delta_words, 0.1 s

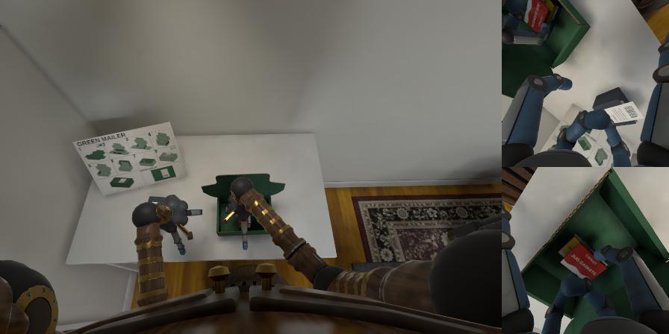R -30 1072 344, 0 100 0, -5 0 100, 107, tips 0 -152 151, 36 0 181, 0 -25 113, -35 0 180. L -269 959 313, 12 93 34, 4 34 -94, 106, tips 0 151 152, 48 0 179, 0 25 113, -47 0 179. Base. Camera 1140, 0 88 48, 100 0 0

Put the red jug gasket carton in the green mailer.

R down 6 tipaway 0 close 1t500500500i492500497m500500500r508500497 L right 0t500500500i500500500m500499500r500500500 B500500500
